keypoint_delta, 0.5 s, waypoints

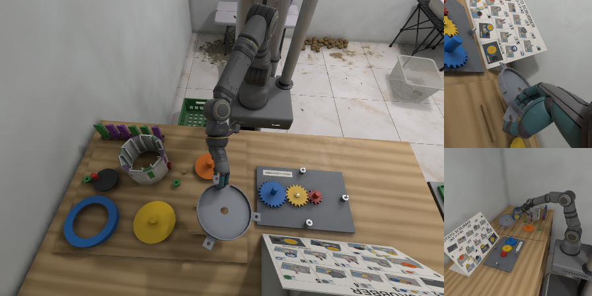R -10 637 279, -22 95 -22, 29 -15 -95, 33, tips 13 16 105, 20 61 105, 5 61 105. Base. Camera 1621, 0 85 53, 100 0 0

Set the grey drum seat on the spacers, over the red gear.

R639499522460482485451489512t503529491i499484496m499486495
